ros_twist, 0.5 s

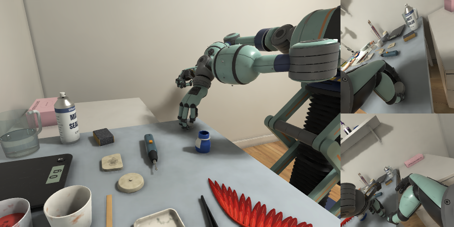R 496 -278 123, 30 85 -42, 94 -34 -1, 66, tips 15 6 125, 24 87 125, 6 87 126, -10 40 66. L 580 -121 15, 0 0 -100, -82 -58 0, 28, tips 15 -24 124, 23 -66 125, 6 -67 125, -10 -40 64. Camera 867 455 283, -33 -88 -34, -94 35 1

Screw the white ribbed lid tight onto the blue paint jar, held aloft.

right_twist: {linear: {x: 0.009, y: 0.024, z: -0.008}, angular: {x: 0.00, y: -0.01, z: -0.01}}
right_gripper: {position: 0.066}
right_thumb: {thumb_x: 0.000, thumb_y: 0.000, thumb_z: 0.000}
right_index: {index_x: 0.000, index_y: 0.000, index_z: 0.000}
right_middle: {middle_x: 0.000, middle_y: 0.000, middle_z: 0.000}
right_ring: {ring_x: 0.000, ring_y: 0.000, ring_z: 0.000}
left_twist: {linear: {x: 0.000, y: 0.001, z: 0.032}, angular: {x: 0.00, y: 0.00, z: 0.00}}
left_gripper: {position: 0.012}
left_thumb: {thumb_x: 0.001, thumb_y: -0.008, thumb_z: -0.004}
left_index: {index_x: -0.001, index_y: 0.008, index_z: -0.004}
left_middle: {middle_x: 0.000, middle_y: 0.007, middle_z: -0.003}
left_ring: {ring_x: 0.000, ring_y: 0.000, ring_z: -0.008}
